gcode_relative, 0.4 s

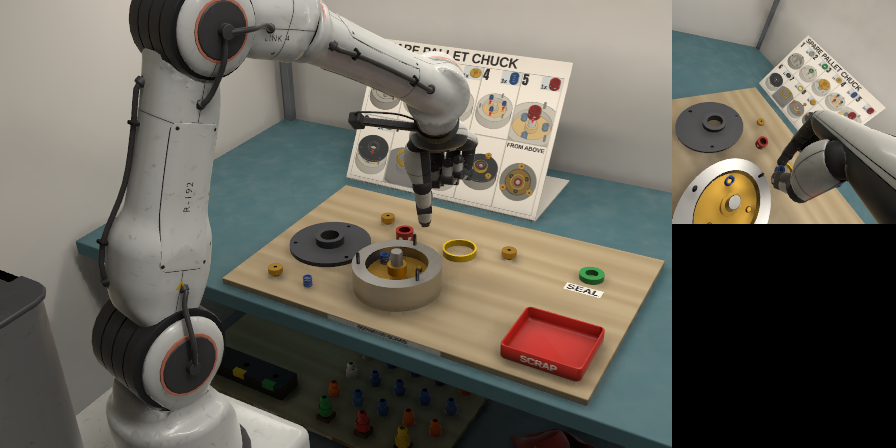R 633 -47 120, -2 0 -100, 93 38 -2, 2, tips 22 49 176, 23 82 178, 9 63 90, -14 60 81, -31 58 73. Base. Camera -450 -595 776, 72 49 -49, 53 -85 -6

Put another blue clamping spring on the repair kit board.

G91 G1 X77.7 Y23.0 Z-5.6 A0.0 B-0.4 C-12.9 S0.0
